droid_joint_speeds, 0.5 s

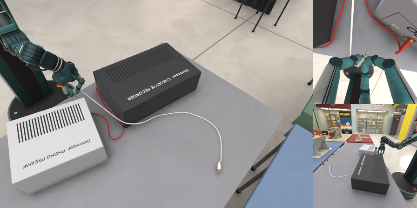R joints 8 47 71 40 -103 118, 626 -7 867, 2 -1 -100, -37 -93 0, 5, tips 0 -17 152, 6 4 149, -6 4 149. Torso joints 575. Base. Camera 1257 -257 1563, -35 50 -79, 78 63 6

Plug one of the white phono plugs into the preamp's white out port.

[-0.02, -0.03, -0.28, 0.00, 0.13, -0.30, 0.79, 0.000, 0.000, 0.000, 0.000, 0.000, 0.000, 0.000, 0.000, 0.000, 0.000, 0.000, 0.000, 0.000]
